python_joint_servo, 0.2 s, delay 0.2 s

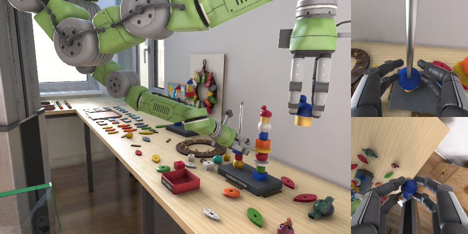R joints 26 44 53 15 121 146 -144, 602 -451 1108, 0 0 -100, -51 -86 0, 17, tips 19 -15 144, 18 18 145, -18 13 144, -18 -17 145. L joints -36 13 37 29 98 73 -23, 666 17 878, 76 41 -50, 47 -88 0, 27, tips 18 23 144, 18 -20 144, -18 -33 146, -18 32 146. Torso joints 759. Base. Camera 325 -881 1191, 10 97 -22, 99 -11 1
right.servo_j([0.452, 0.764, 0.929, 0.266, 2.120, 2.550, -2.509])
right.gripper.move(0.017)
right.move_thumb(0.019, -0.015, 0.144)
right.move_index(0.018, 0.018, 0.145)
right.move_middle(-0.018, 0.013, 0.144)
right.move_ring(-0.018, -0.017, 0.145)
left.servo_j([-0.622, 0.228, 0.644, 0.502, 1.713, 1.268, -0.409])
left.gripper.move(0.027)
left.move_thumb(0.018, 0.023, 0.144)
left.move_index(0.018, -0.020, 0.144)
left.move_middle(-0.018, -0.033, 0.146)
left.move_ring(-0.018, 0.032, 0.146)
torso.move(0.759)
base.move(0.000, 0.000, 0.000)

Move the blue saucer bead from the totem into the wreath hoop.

right.servo_j([0.452, 0.763, 0.932, 0.265, 2.119, 2.551, -2.510])
right.gripper.move(0.002)
right.move_thumb(0.019, -0.009, 0.142)
right.move_index(0.017, 0.000, 0.138)
right.move_middle(-0.019, 0.008, 0.142)
right.move_ring(-0.019, -0.003, 0.139)
left.servo_j([-0.622, 0.108, 0.862, 0.590, 1.749, 1.384, -0.625])
left.move_middle(-0.018, -0.019, 0.143)
left.move_ring(-0.018, 0.020, 0.144)
